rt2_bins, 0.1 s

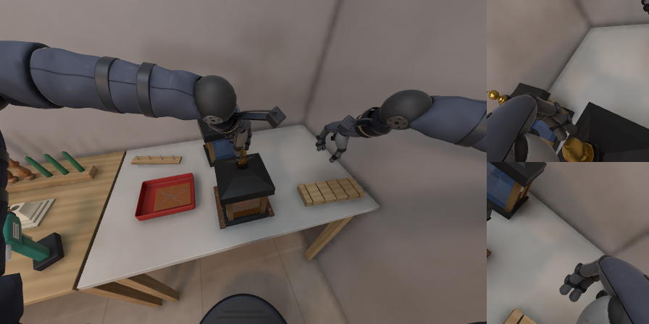R 523 -264 244, 0 0 -100, 97 26 0, 40, tips 15 19 124, 24 74 125, 6 74 125, -10 41 66, -21 39 60. L 489 5 278, 0 0 -100, -97 26 0, 36, tips 15 -21 124, 24 -72 125, 6 -72 125, -10 -40 66, -22 -39 60. Base. Head 0 45. Camera 132 0 590, 71 0 -71, 0 -100 0

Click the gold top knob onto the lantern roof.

0 128 128 128 128 128 128 148 128 128 128 128 128 128 128 128 128 128 128 128 128 128 128 128 128 128 128 128 128 158 128 128 128 128 128 128 128 128 128 128 128 128 128 128 128 128 128 128 128 128
